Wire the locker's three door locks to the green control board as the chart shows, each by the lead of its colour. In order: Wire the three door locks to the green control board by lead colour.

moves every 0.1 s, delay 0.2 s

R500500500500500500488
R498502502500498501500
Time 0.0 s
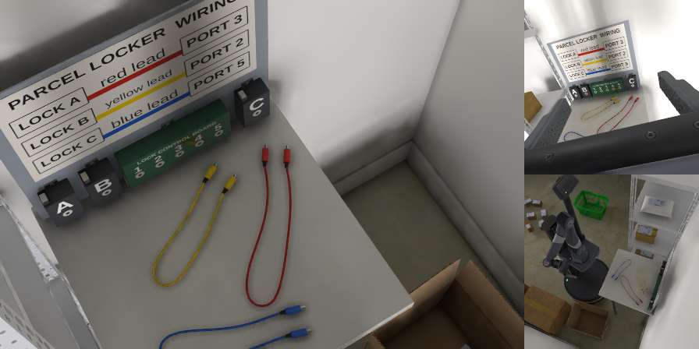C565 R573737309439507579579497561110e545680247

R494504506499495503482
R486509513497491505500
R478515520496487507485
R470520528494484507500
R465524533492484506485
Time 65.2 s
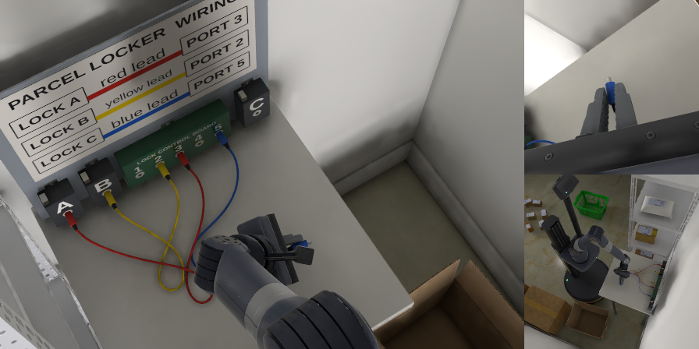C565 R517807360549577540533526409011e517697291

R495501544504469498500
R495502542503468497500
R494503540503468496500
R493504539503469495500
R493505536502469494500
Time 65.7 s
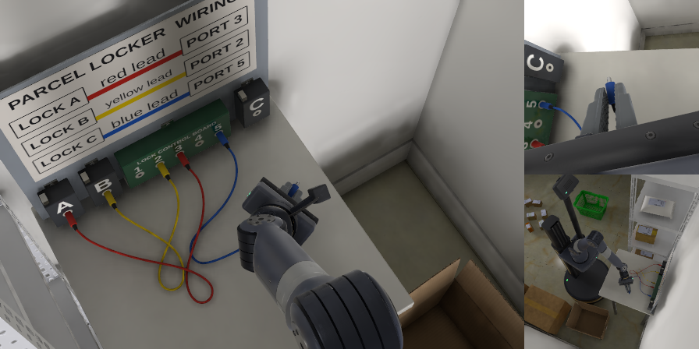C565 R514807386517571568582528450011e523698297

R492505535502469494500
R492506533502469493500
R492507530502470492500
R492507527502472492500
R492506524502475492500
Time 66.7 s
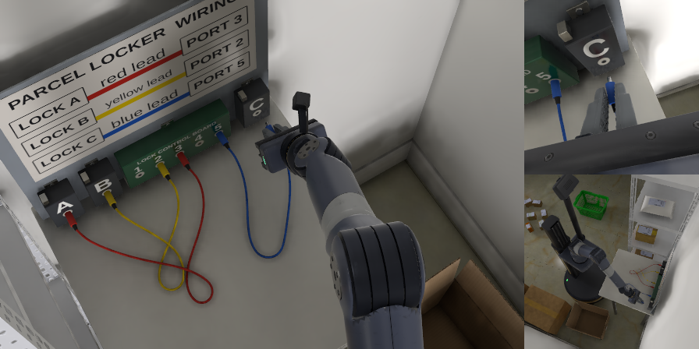C565 R507815416467571562589502545011e535715318

R496502506
R498500503501500500500
hold
R501499499
hold
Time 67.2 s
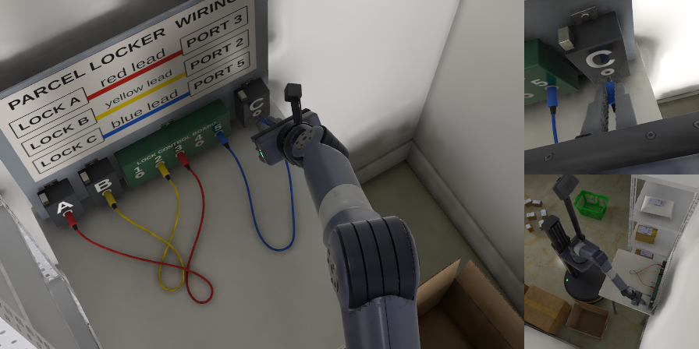C565 R504817421464571561586500550011e535720322

hold
R500499500
R499500502
R498500503
R497499504
R497499504
R497499504
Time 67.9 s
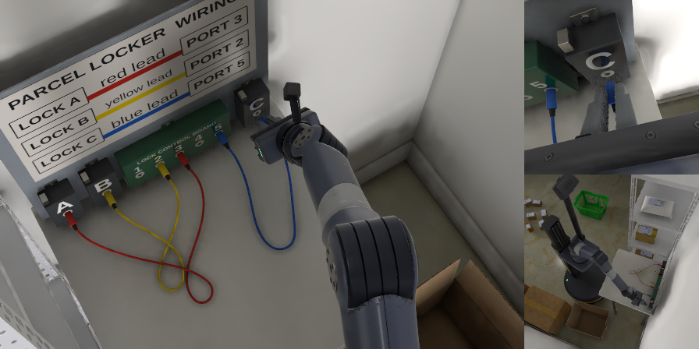C565 R504817422465571561586500550011e534721322

R497499505
R496499506
R496499507
R496499507
hold
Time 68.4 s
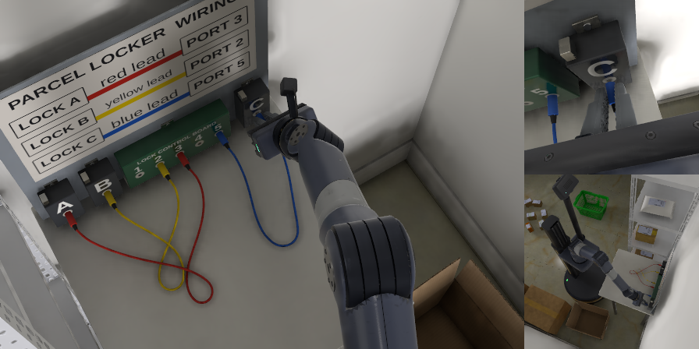C565 R503817423465572560586500550011e534723323

hold
R500499500
R501499498
R502499497
hold
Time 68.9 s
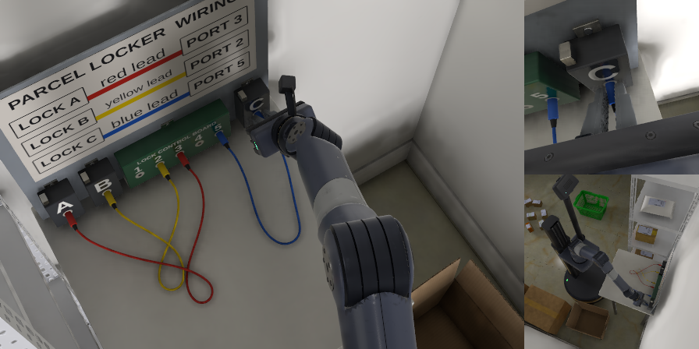C565 R502817424465571561586500550011e533723323

hold
R501499498500499500511
hold
hold
hold
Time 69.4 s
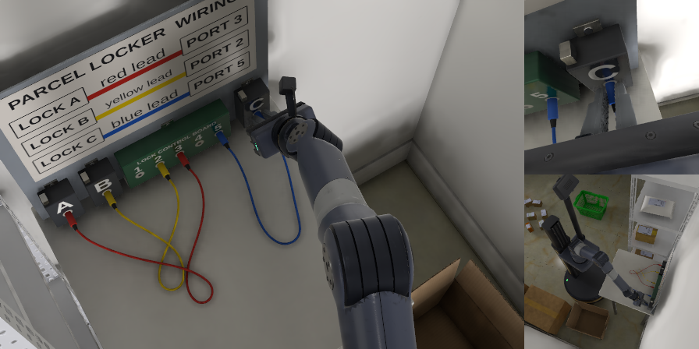C565 R502817424464571561586500551015e534723323

R501499498500500500508
R503495496
R505490493
R508481486
R512473480500500500510
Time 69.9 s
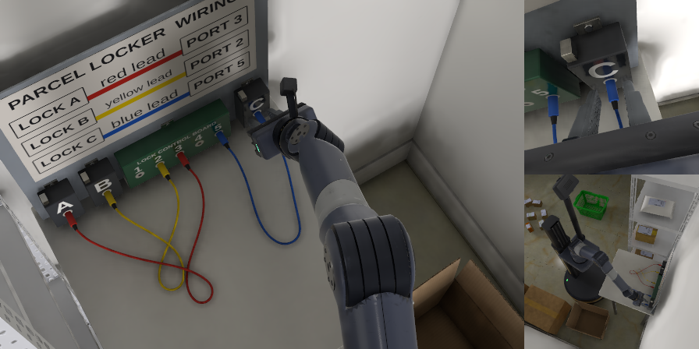C565 R503816423464571561586500551030e534722323

R516466474
R519463470499500500511
R518465471
R517470474500500500511
R513476478
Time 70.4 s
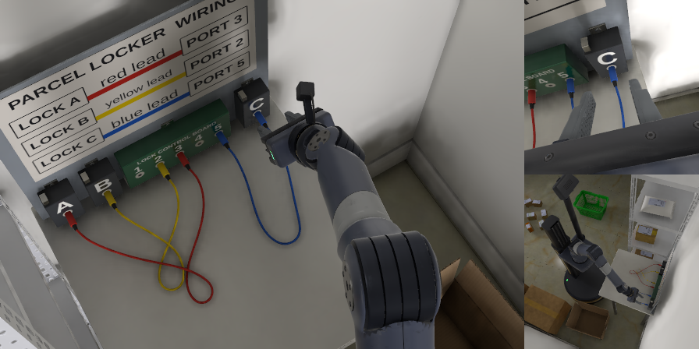C565 R509801411464571561586500551049e538707311

R511481483500500500512
R508487488
R505491493
R502496496
hold
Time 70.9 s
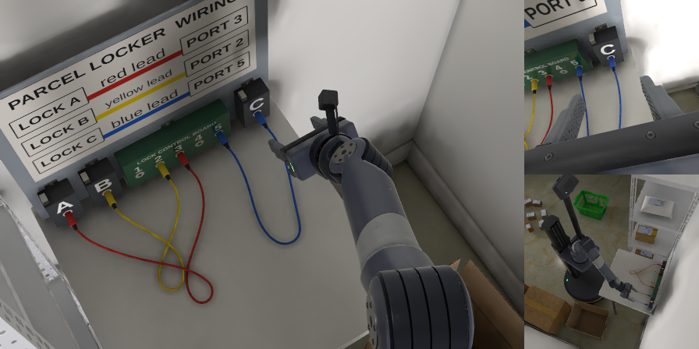C565 R516789401464570561586500551071e542696299

hold
hold
hold
hold
hold
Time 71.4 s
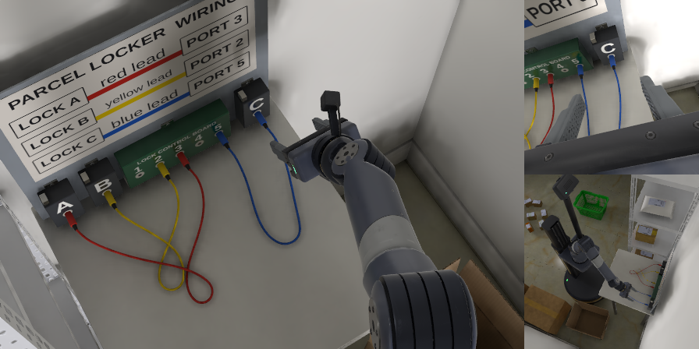C565 R516789400464571561586500551071e542695298

hold
hold
hold
hold
hold
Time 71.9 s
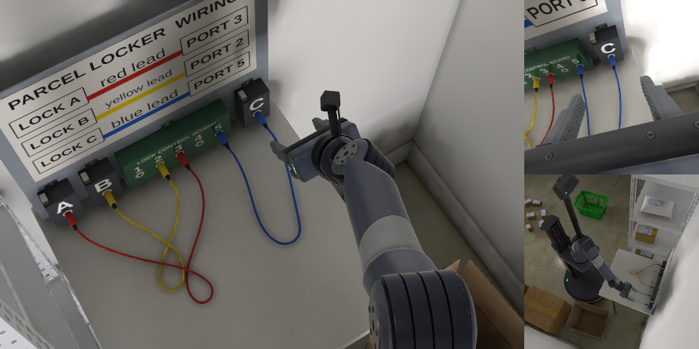C565 R516789400464571561586500551071e542695298

done
